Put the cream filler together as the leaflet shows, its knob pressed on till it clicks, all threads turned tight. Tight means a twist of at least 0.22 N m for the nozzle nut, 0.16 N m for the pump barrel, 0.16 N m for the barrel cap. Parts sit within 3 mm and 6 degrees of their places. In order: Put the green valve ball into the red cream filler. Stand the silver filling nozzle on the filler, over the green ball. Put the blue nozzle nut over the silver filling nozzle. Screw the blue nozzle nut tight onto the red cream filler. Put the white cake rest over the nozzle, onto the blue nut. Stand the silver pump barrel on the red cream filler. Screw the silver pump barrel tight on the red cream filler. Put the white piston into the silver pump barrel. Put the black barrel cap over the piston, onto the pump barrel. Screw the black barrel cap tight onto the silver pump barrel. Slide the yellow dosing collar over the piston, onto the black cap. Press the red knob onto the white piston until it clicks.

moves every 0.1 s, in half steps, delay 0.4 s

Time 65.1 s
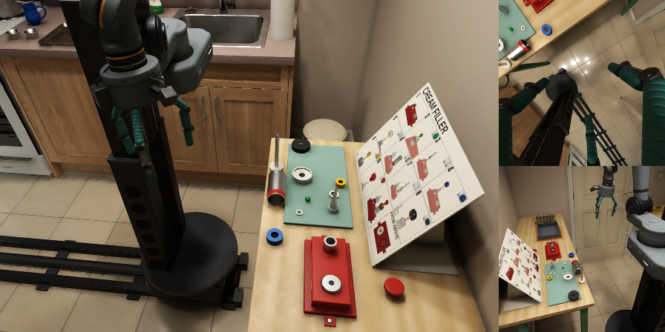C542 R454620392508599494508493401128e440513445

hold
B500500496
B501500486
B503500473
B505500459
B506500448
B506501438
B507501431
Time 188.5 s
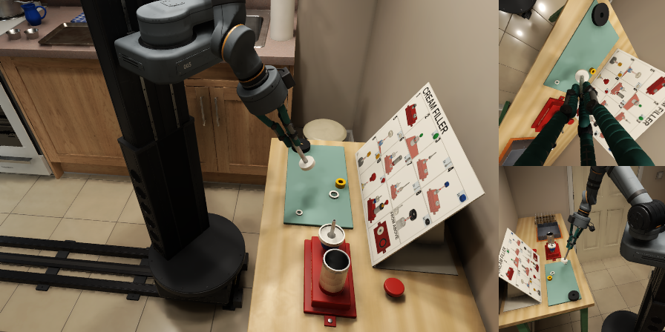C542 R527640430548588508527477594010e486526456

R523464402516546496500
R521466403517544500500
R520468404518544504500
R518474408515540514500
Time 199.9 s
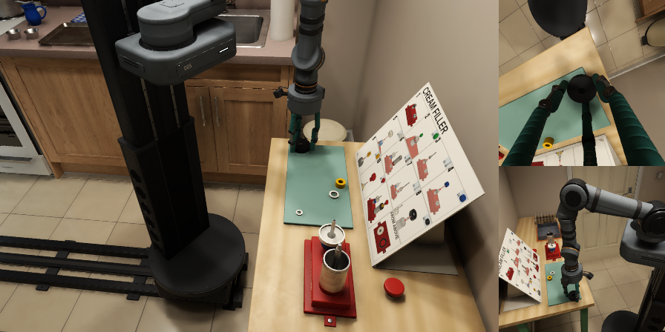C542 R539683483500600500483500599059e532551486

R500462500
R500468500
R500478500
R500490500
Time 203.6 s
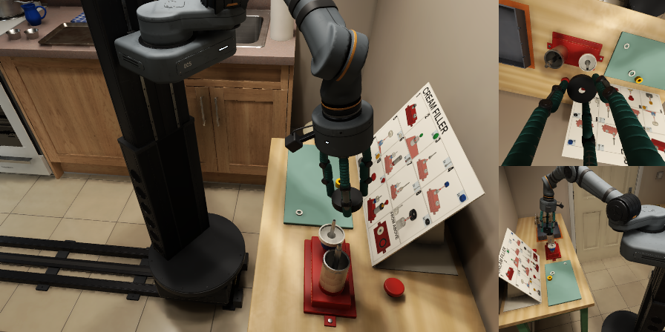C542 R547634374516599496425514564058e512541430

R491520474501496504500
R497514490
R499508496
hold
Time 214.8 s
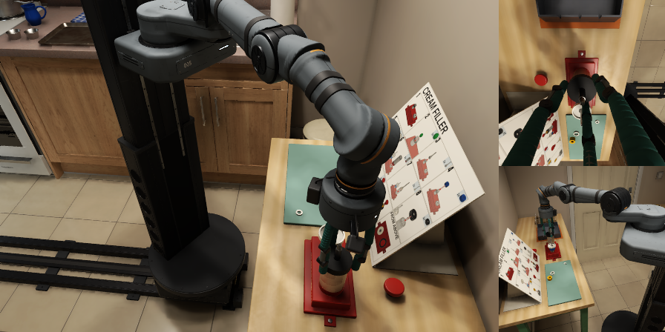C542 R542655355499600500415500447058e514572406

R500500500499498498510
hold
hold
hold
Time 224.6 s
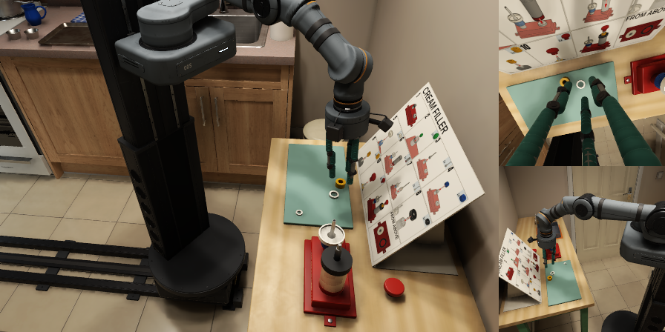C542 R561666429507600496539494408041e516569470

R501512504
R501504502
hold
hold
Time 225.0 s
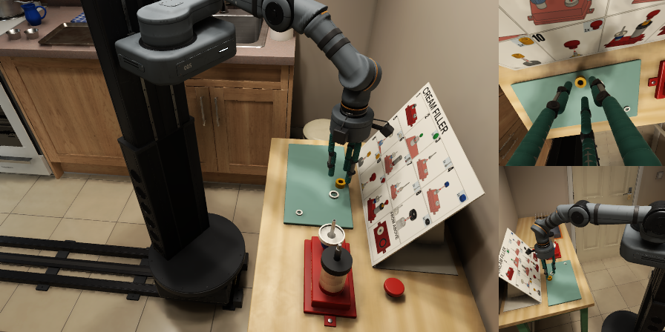C542 R562674438500600500542500409041e522574473

hold
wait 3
R502510499
R504520499
R504528499
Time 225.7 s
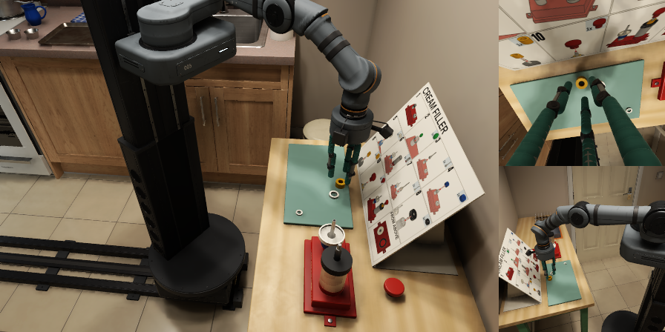C542 R563675439500600500542500409041e522575473

R503528498
R502524499
R500518500
R500510500e496516505
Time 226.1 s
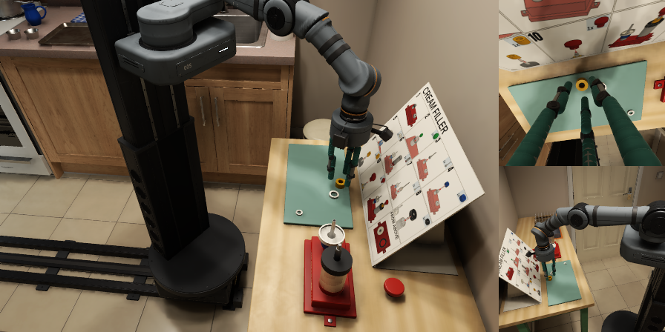C542 R563678439500600500542500409041e523577473

hold
R500500500
R498500501500500500481
R500500500
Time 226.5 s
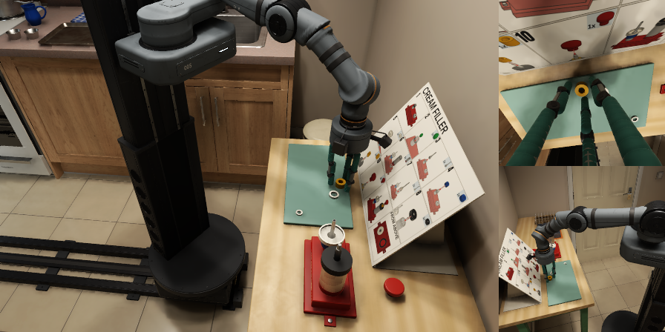C542 R563683439500600500542500409041e524580472

hold
hold
hold
hold
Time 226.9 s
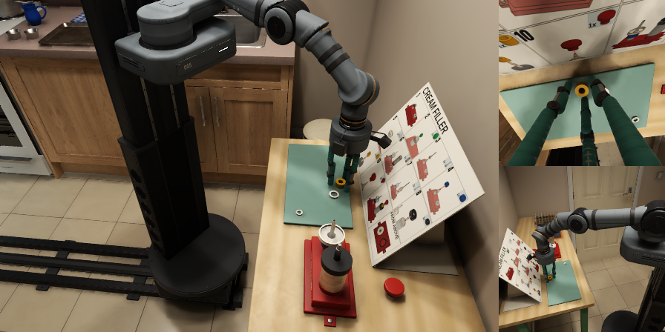C542 R563683439500600500542500409040e523582473

hold
R500492500
R500484500
R500470500
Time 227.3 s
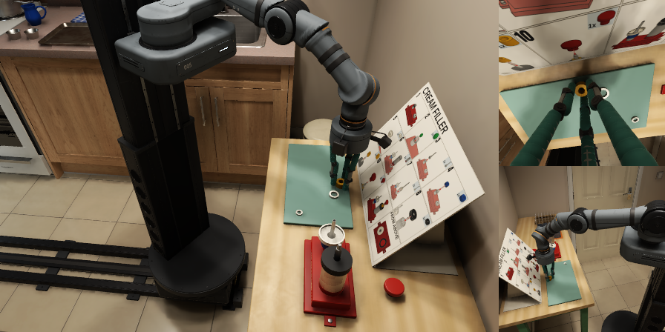C542 R563683439500600500542500409025e524582472

R500462500
R498466501
R498478501
R500490500
hold
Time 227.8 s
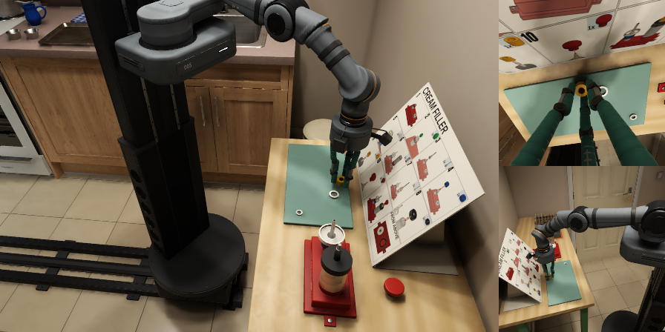C542 R563680438500600500542500409025e523579473

hold
R500498500
R500494497
R502486486497498500500
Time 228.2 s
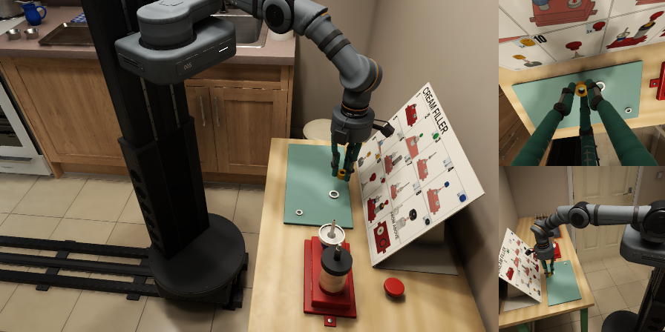C542 R563674439500600500542500409025e523575473

R504480475494494499500
R506472454489490498500
R506464437479488498500
R504460420470486499500
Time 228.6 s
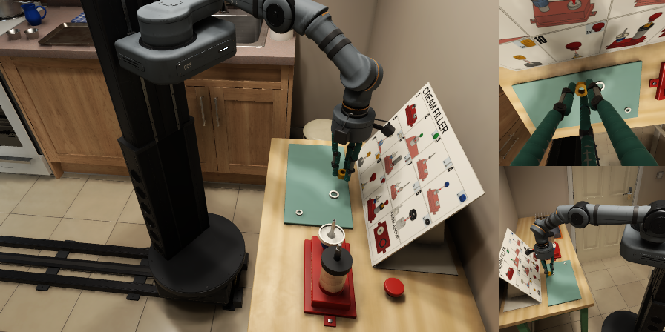C542 R563674438500600500542500409025e523575473

R502458414466482500500
R501454408466478505500
R495452405467476509500
R491450403475474513500e504492475
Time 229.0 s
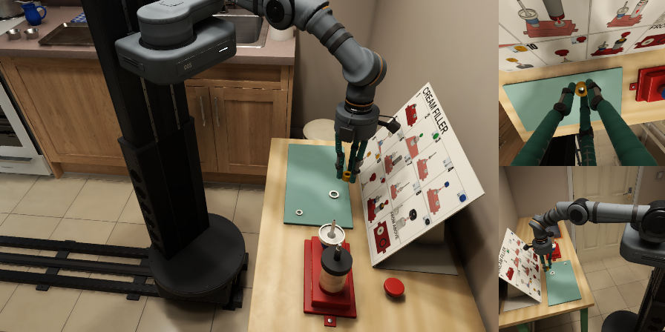C542 R564668429501600491548491413025e522572472

R489448402484472516500e508488460
R483446401493472517500
R479446402499472516500
R474448405506472515500
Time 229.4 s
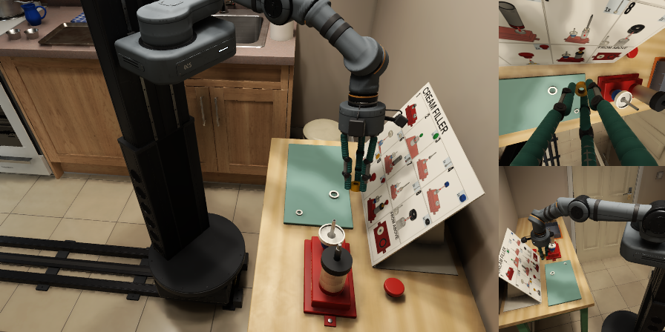C542 R564658410502595468561473426025e522569471

R470448411512472513500
R466452416521474509500
R464456420529476506500
R459464423534478503500
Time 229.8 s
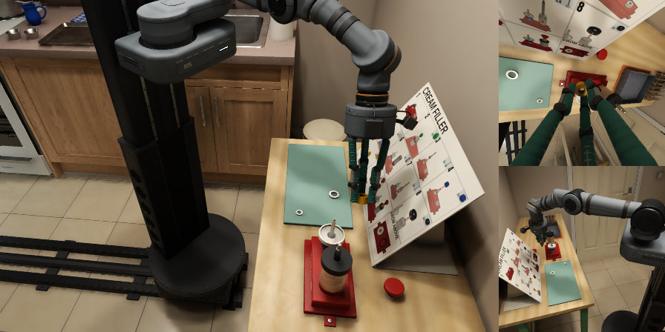C542 R561647388498592461579478443025e524564459

R457474430534482500500e470494366
R455490441531484495500e459512382
R459504453523486494500
R468514469514490495500
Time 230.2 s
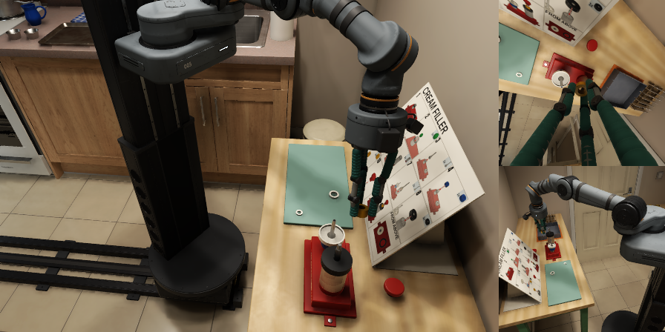C542 R554636370496597474590492457025e524555437

R480520482508494497500
R491518491
R498512497
R500504500500500500500
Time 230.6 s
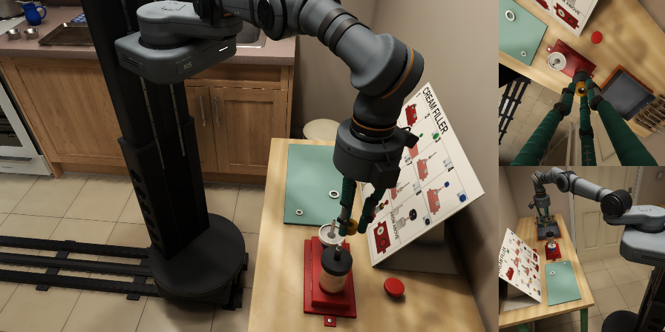C542 R545633357499600496595500468025e517555412

hold
hold
hold
hold
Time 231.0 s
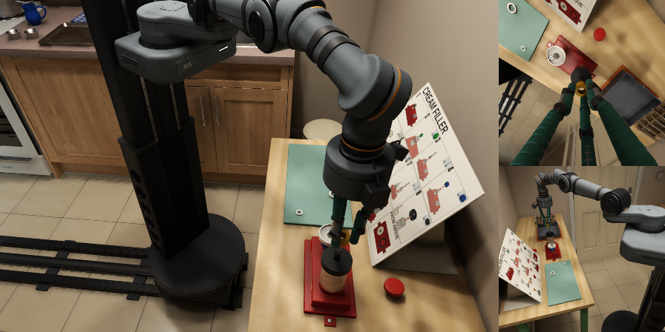C542 R542637355501600500596499470025e514558407

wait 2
R500508500
R498518501
R500522500
R500524500
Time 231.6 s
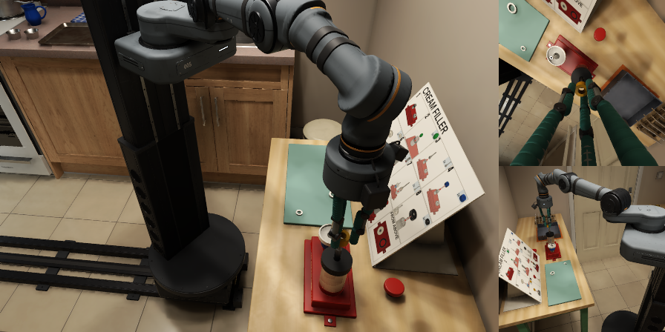C542 R542637355501600500596499470025e514558406

R500534500
R500544500
R500540500
R502530499
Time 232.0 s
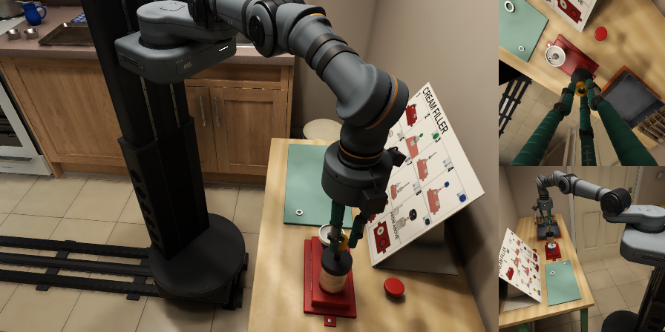C542 R542640355500600500596500470025e514560406

R502522499
R500518500
hold
R500506500
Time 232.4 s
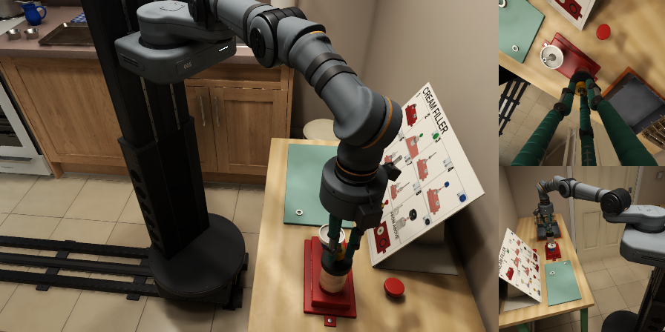C542 R542649355500600500596500470025e514565406

hold
hold
R500506500501500502513
hold
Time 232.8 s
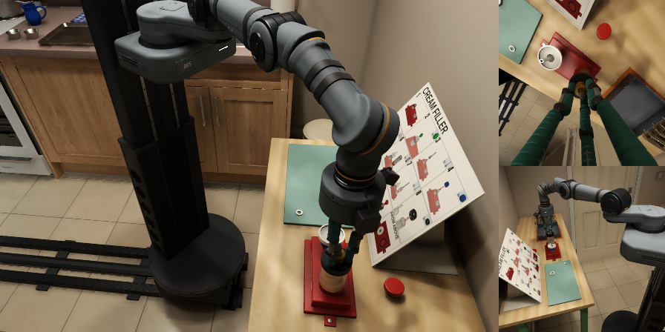C542 R542651355501600500596499470025e514567406

R500506500500500500500
R499500498
hold
hold
hold
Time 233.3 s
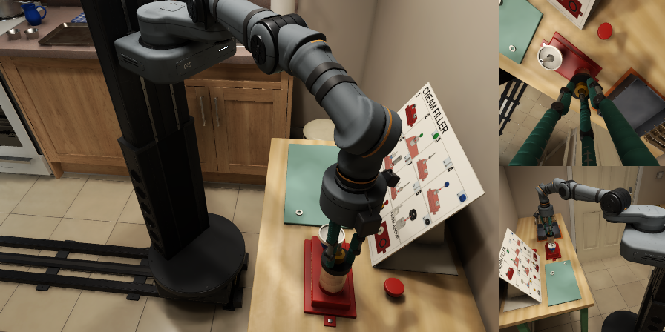C542 R542652355500600501596500470035e514567406

hold
hold
R500496500
R500492500
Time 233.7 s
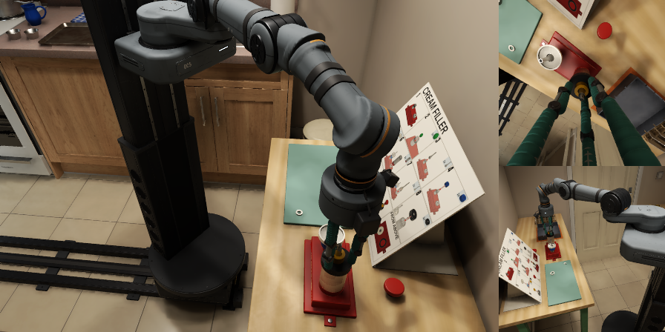C542 R542652355500600500596500470039e514567406

R500482500
R500468500
R501454502498498501500
R504446502497496502500e505468511
R511448502492490506500e516476518
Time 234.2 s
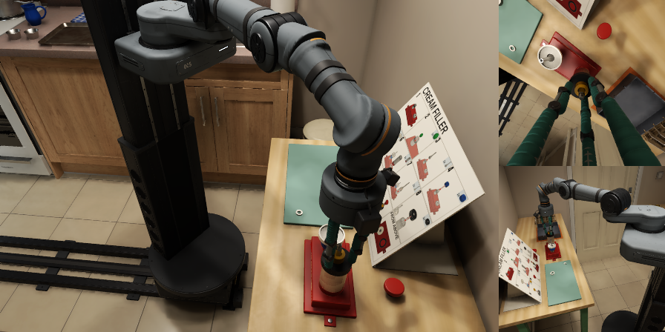C542 R542651355500600500596500470039e514567406

R520460500487484512515e527480527
R531480502481474518500e541490537
R536500501476468525500
R541514502473462532500
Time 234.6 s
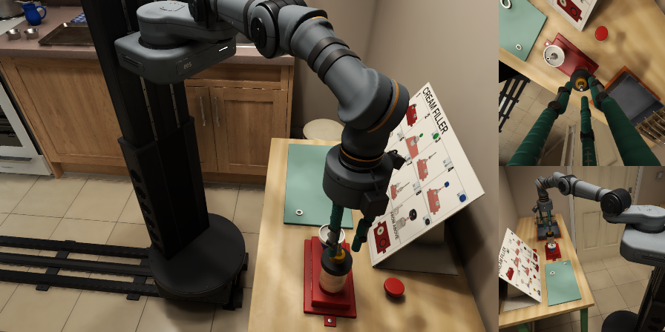C542 R542640355499600498596500473039e515561407

R546522502472456533500
R551532503478456524500
R552536504484460512500
R551538503494468492500
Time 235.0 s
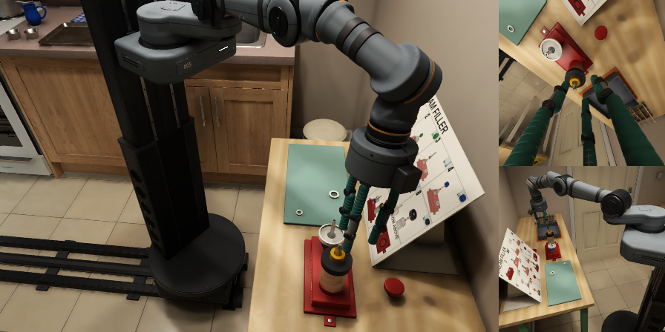C542 R549637355487597481599512492054e523559415

R551538505507478475500
R545534504515486467500
R541532505518490463500
R537530503517492466500
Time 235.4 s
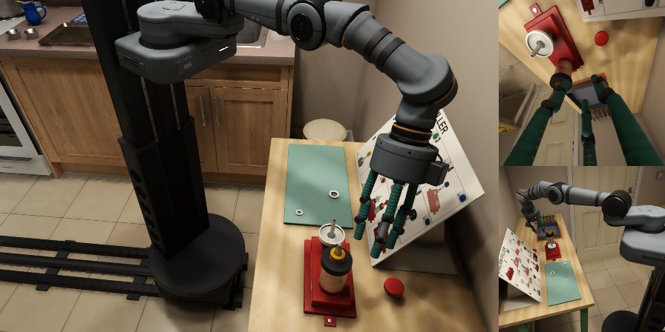C542 R560644356483591463594526520054e533565425

R534528505515492469500e476524478
R528524502511494477500e482522481
R520520500508496484500
R512512499
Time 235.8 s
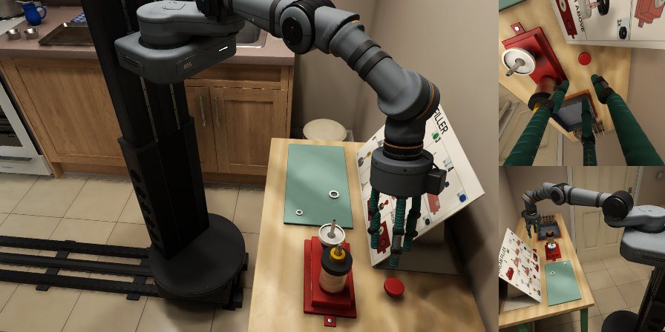C542 R569652357507596472595502531054e529566424

R506508501
R504504502500500497500
hold
hold
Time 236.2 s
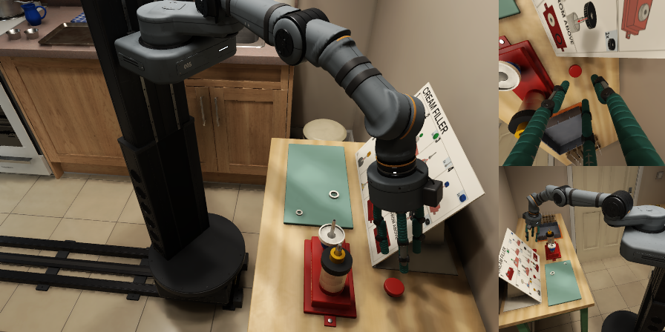C542 R575657358522595479593486534054e526570420

hold
R500504500
R500516500e500520503
R500532500e500538503
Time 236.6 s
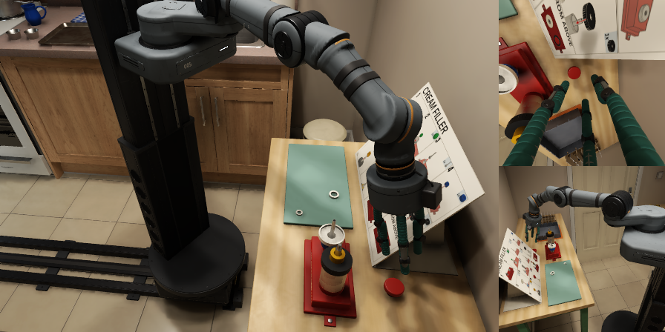C542 R575657358523595479593485534054e525571419

R500548500e500548500
R502552499e500550500
R500554500e500552500
R500548500e500546500
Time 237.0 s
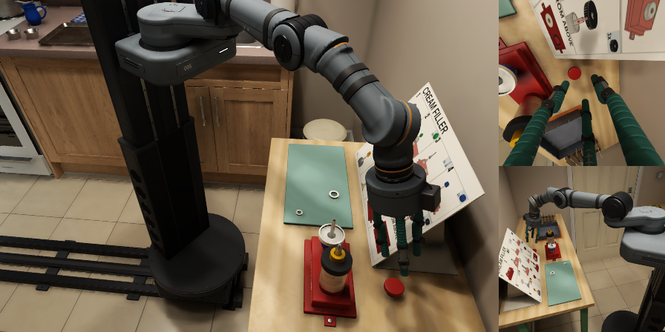C542 R575660358523595479593485534054e525573419

R500534500e500538503
R500518500
hold
hold
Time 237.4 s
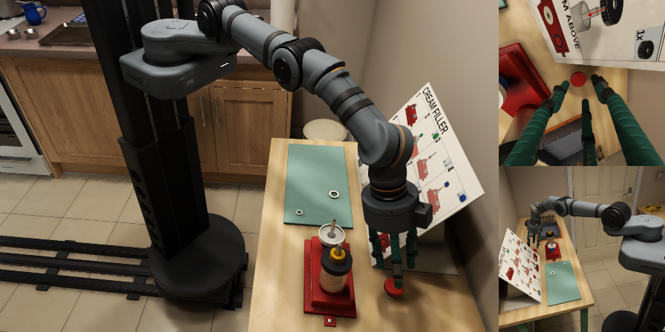C542 R575671358523595480593485534054e525584419

hold
hold
hold
hold
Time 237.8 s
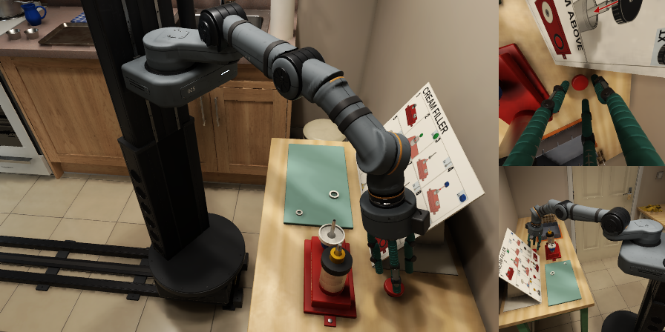C542 R575674358523595479593485534054e525589420

hold
R500510500
R502522499
R502530496
R505532494
R506528495
R505520496
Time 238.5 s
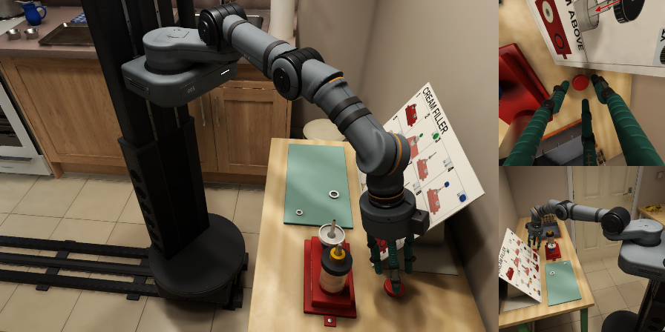C542 R575675358523595479593485534054e525589419

R503510498
hold
hold
R500500500500502500484
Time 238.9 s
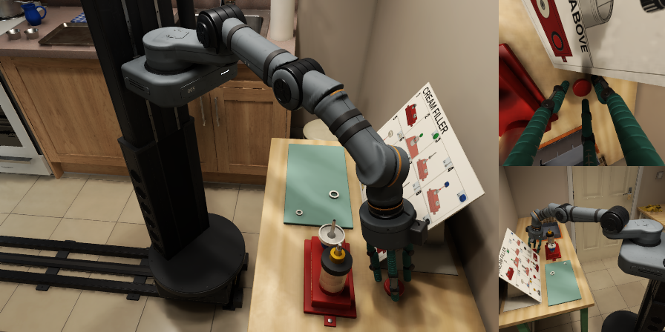C542 R576682357523595480593485534054e526594418

hold
R500500500
hold
hold
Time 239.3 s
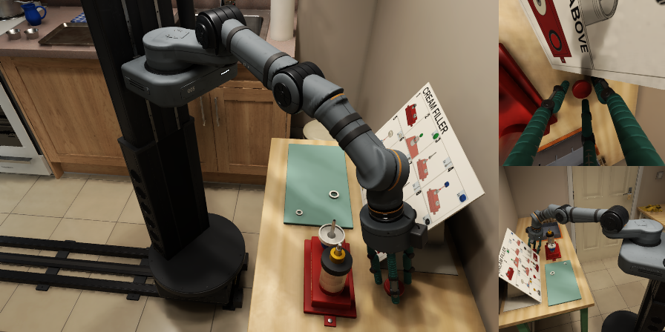C542 R576683357523595480593485534054e526596417

hold
R500498500500500500490
R500492500
R500484500
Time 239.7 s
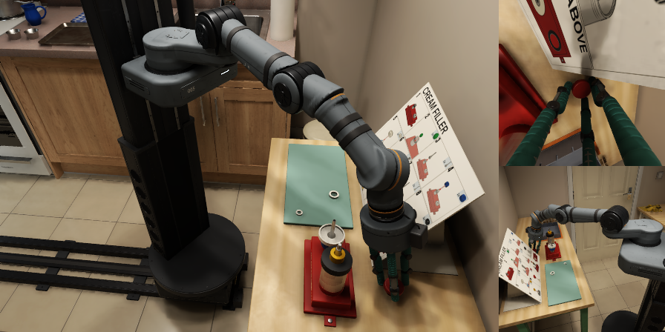C542 R576683357523595479593485533041e526596417

R500472500
R498462501
R500466500
R500478500
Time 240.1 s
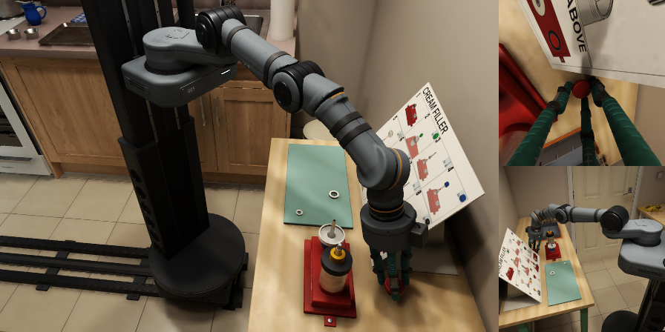C542 R576682357523595479593485533040e526595417

R500490500
hold
R500500500
hold
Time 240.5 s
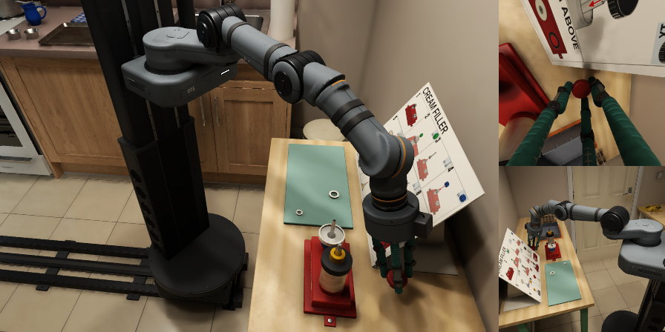C542 R577675357523595479593485533040e526590418

hold
R500498500
R497492500
R493482500
R487470499500502500500
R473454500500504500500
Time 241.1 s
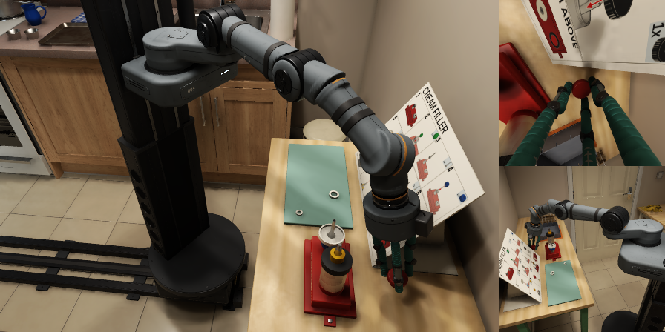C542 R576674357523595479593485533040e526589418

R457438499500506500500
R446422500501508502500e474442519
R437414498501510502500
R434412498501512502500
